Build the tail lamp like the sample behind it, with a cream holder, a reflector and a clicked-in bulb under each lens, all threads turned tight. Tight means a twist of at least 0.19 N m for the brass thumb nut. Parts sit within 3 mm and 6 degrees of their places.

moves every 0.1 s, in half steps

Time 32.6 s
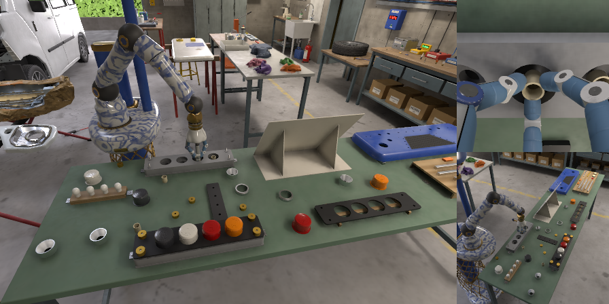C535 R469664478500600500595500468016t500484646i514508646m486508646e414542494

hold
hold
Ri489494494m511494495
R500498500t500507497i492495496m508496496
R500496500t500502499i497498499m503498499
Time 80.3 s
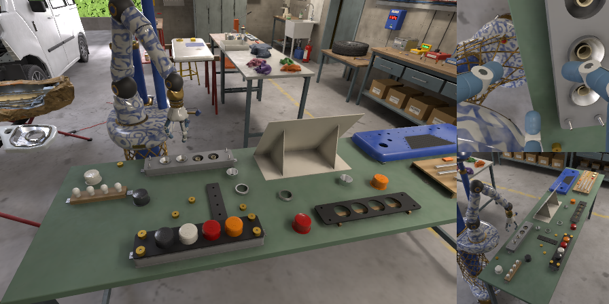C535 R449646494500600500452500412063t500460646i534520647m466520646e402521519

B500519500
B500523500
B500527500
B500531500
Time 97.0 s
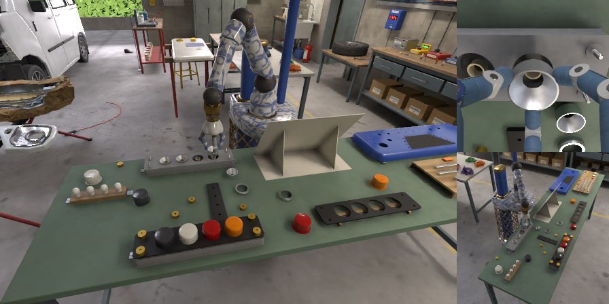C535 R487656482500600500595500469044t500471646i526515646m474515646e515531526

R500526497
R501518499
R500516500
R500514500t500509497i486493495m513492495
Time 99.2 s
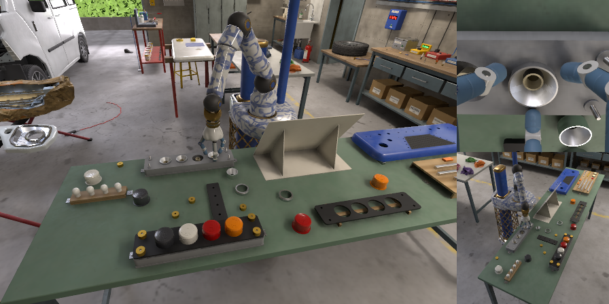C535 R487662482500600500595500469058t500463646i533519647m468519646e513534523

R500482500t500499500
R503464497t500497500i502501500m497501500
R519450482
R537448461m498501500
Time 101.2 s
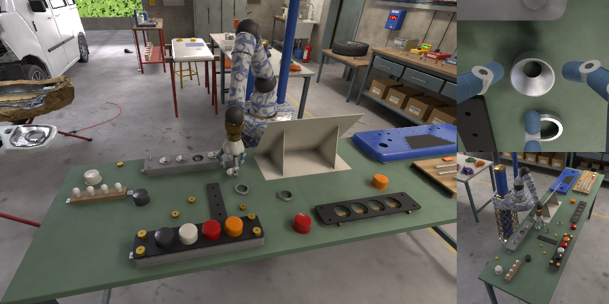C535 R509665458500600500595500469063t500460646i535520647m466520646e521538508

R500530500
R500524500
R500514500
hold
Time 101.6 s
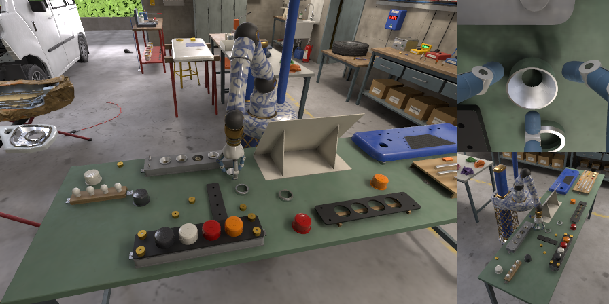C535 R509669458500600500595500469063t500460646i535520647m466520646e520541505

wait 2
Rt500504500i496497500m504498500
hold
Rt500504500i496497500m504498500
Rt500504500i496498500m504498500
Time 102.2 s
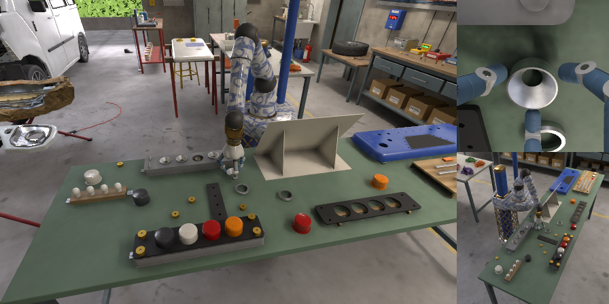C535 R509669458500600500595500469055t500464646i531518647m469518646e520541505

Rt500504500i496498500m504498500
Rt500504500i496498500m504498500
Rt500504500i496498500m504498500
Rt500499500i499500500m504498500
Rt500502500i496498499m503498499
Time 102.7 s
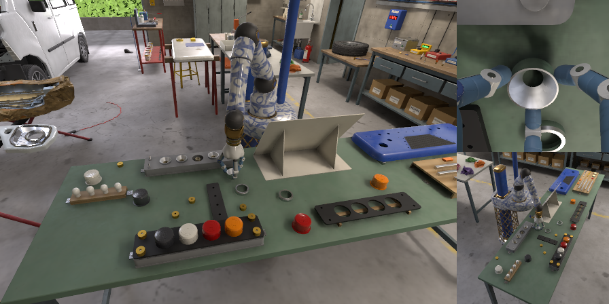C535 R509669458500600500595500469047t500467647i528516647m473516647e520541505

Rt500507498i491495497m508495497
Rt500511497i486492495m513493495
Rt500511496i486492494
Rm513493495
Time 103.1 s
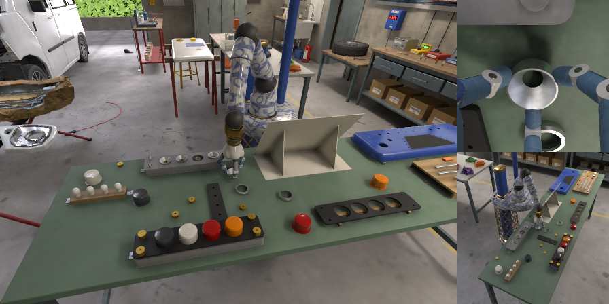C535 R509669458500600500595500469044t500469646i526515646m474515646e520541505

Ri487492495m513492495
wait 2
R500484500
R499466501
R497440503
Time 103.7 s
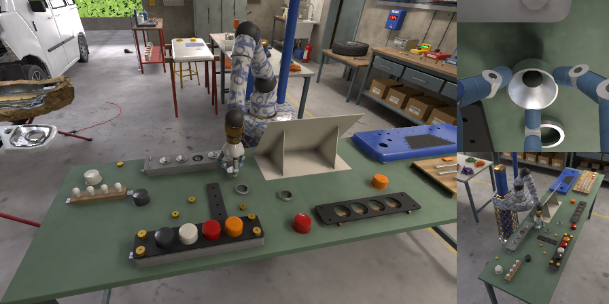C535 R509666458500600500595500469044t500469646i526515646m474515646e521539507

R491420506
R469420517
R440436531
R419462538
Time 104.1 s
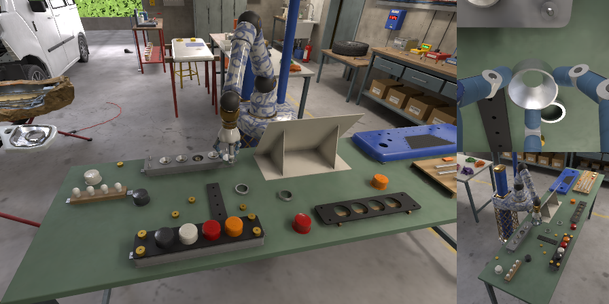C535 R503650462500600500595500469044t500469646i526515646m474515646e522532518

R408484543
R405496546
R405500546
R409502545
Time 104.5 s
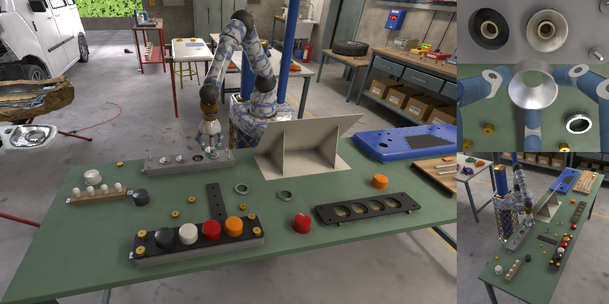C535 R483648471501600500595499469044t500469646i526515646m474515646e515532524

R419504540
R443512528501500501500
R467520515i488491495
R487514504
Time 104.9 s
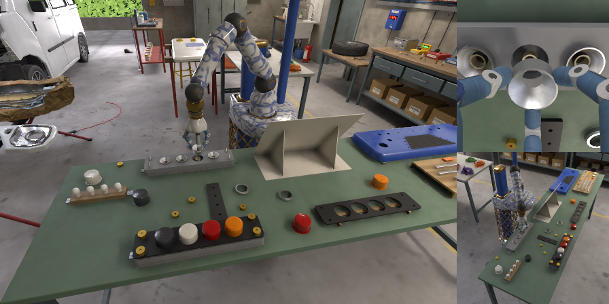C535 R470651477501600500595500469044t500469646i526515646m474515646e509535525

hold
hold
hold
R500514500
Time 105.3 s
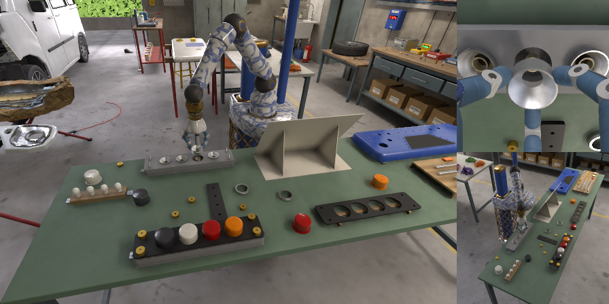C535 R470652478500600500595500469044t500469646i526514646m474515646e508535525

R500528500
R501532499
R501530499
R500524500
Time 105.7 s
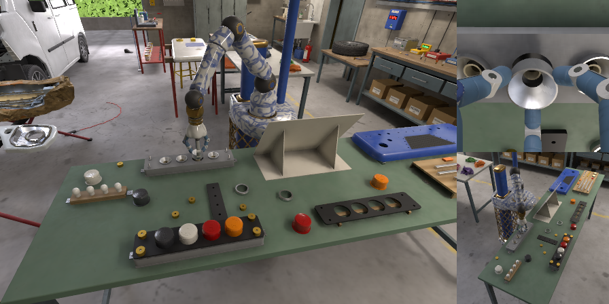C535 R470658478500600500595500469044t500469646i526514646m474515646e506538523

R500520500
R500516500
R500514500
R500508500
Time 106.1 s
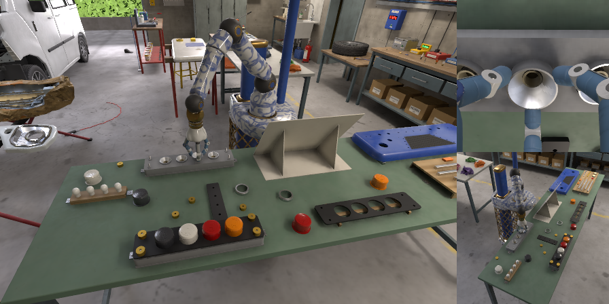C535 R470662478500600500595500469044t500469646i526514646m474515646e504540522

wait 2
Rt500508498i491494497m510494497
Rt500503499i497498499m503498499
Rt500499500i501500500m499500500
Rt500499500i501501500m499501500
Rt500498500i501501500m499501500
Rt500498500i502501500m498501500
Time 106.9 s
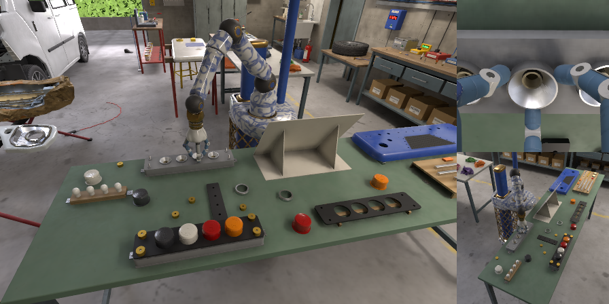C535 R470662478500600500595500469048t500467646i528516647m472516647e504540521

Rt500496500i504502500m495502500
Ri504503500m496502500
Rm497502500
hold
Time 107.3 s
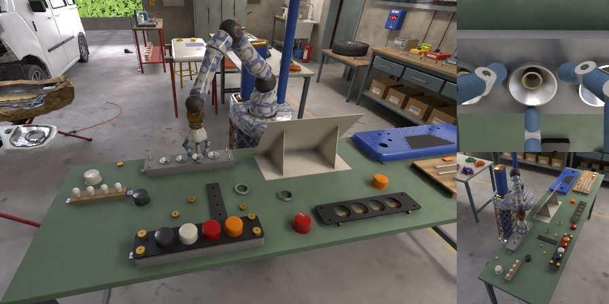C535 R470662478500600500595500469057t500463646i532518647m468518647e504540521

hold
hold
R500486500
R501468499
R504444496
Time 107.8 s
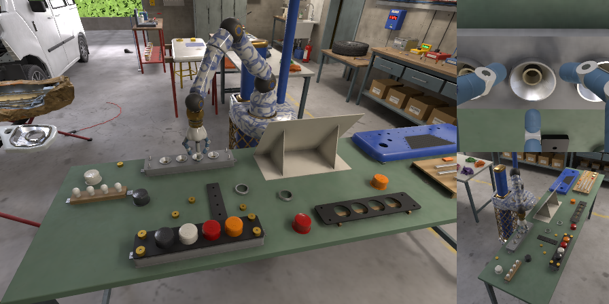C535 R470659477500600500595500469058t500463646i532519647m468518647e505538523

R511430486t500502500i498499500m503499500
R527436462500504500500t500508500i496498500m505498500
R546454438500510500500t500505500m504497500
R556476423500512500500t500505500i496497500m504497500
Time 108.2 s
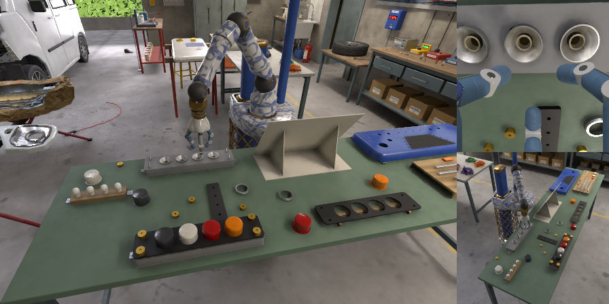C535 R475646470500600500594500465049t500469646i529517647m472517647e512534523

R559492420500512500500t500504500i496497500m504497500
R560500418499512499500i496498500m504498500
R561500417499512499500i497498499m503498499
R560500418500512500500t500506498i492496497m508496497
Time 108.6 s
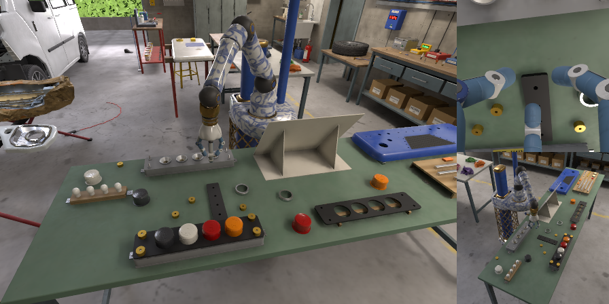C535 R488645453500600500590500457040t500472646i525514646m476514646e517537514

R560500418500512500500t500501500i498499500m502499500
R560500418499512499500t500499501i501501501m499501501
R560500421497512500500t500497501
R554500427499512501500
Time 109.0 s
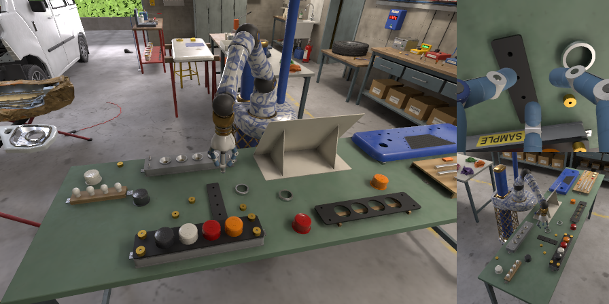C535 R501645436500600500586500449037t500473647i523514646m477513646e521542503

R547502437499510501500
R531512458499506499500
R517520477
R506514492
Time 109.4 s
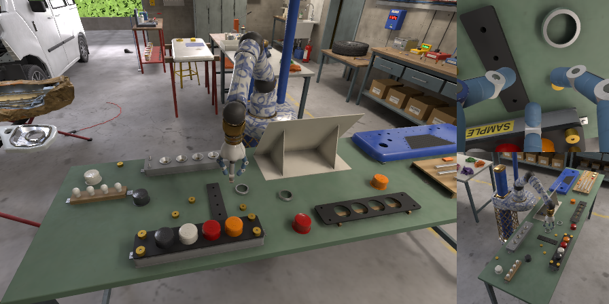C535 R508648426500600500583500445038t500472646i524514646m477514646e524548496

hold
hold
hold
R500500500
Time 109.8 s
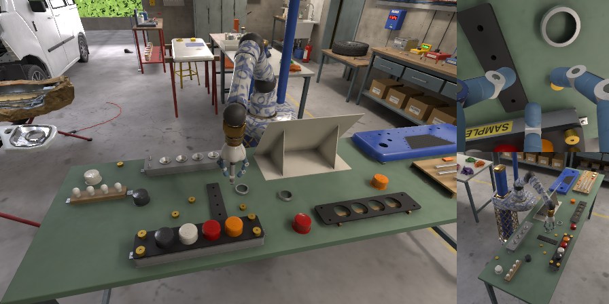C535 R508648426500600500583500445038t500472646i524514646m477514646e524548496

B499497500
B498493500
B497488500
B496482500
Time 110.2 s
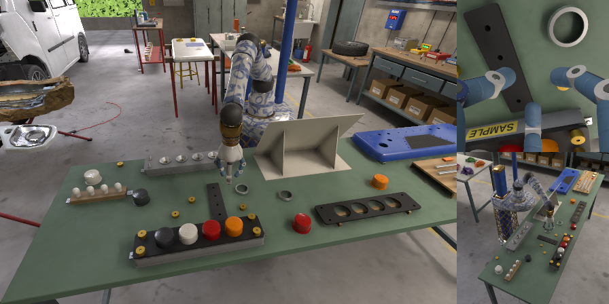C535 R504648426500600500583500445038t500472646i524514646m477514646e521548496

B495477500
B494473500
B493469500
B492464500
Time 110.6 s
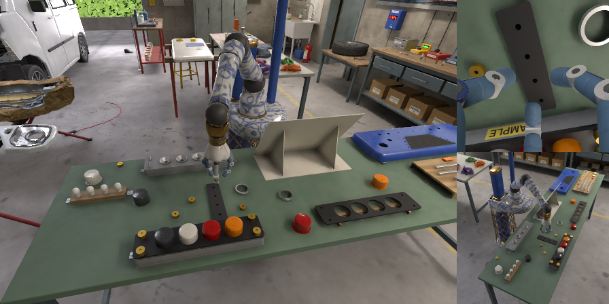C535 R492648426500600500584500445038t500472646i524514646m477514646e510548496

B491460500
B490457500
B489455500
B489452500
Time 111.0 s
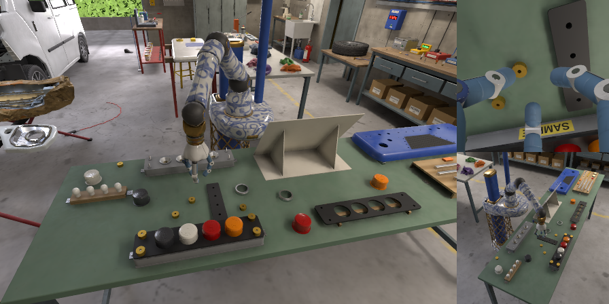C535 R473648427500600500583500445038t500472646i524514646m477514646e492548497

B488451500
B488449500
B488448500
B488447501
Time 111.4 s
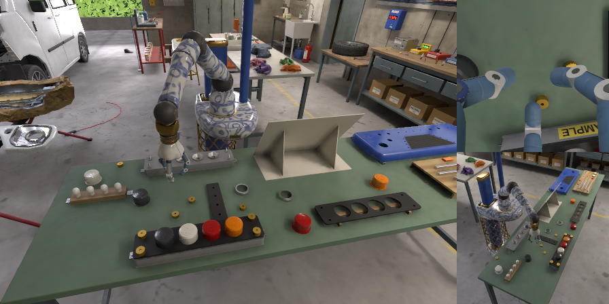C535 R451648427500600500584500445038t500472646i524514646m477514646e470548498

B488448500
B488449500
B489451500
B489453500
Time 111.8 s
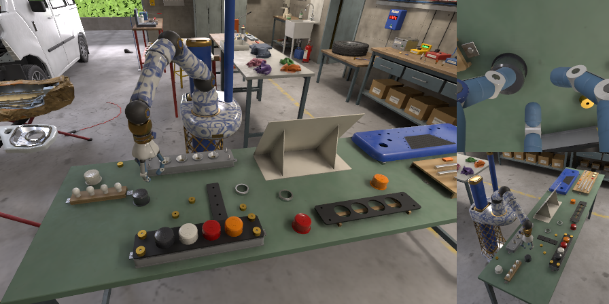C535 R429648428501600500584500445038t500472646i524514646m477514646e447548498

B490455500
B490457500
B491461500
B491465500
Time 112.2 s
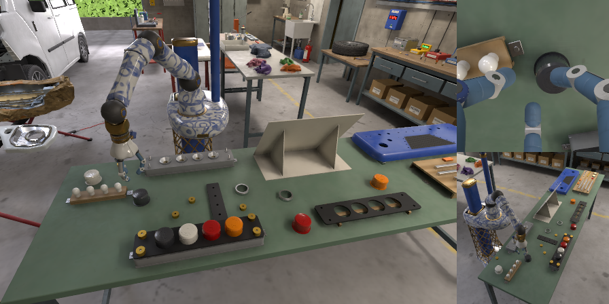C535 R410648428501600500584500445038t500472646i524514646m477514646e429548499

B493469500
B494473500
B495477500
B496482500
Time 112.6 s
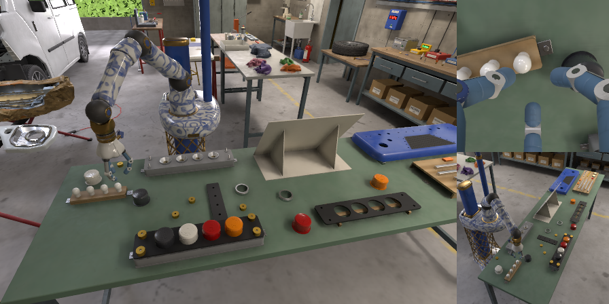C535 R399648429501600500584500445038t500472646i524514646m477514646e416548499

B497488500
B498493500
hold
hold
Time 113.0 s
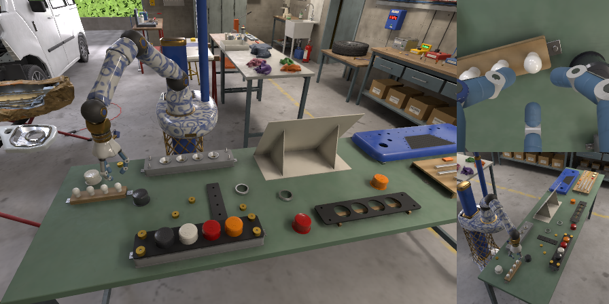C535 R397648429501600500584500445038t500472646i524514646m477514646e413548499

hold
R500512500
R499526499
R500540497
